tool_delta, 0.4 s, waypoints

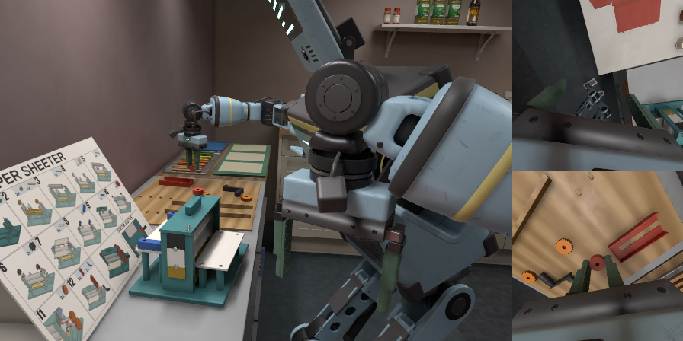R -230 368 1327, 0 100 0, -81 0 59, 26. L 93 232 362, 0 100 0, -85 1 52, 110. Base. Camera 471, 1 27 96, 100 -3 0

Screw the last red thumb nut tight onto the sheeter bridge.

R604399460501500449494 L500500500 B500500500
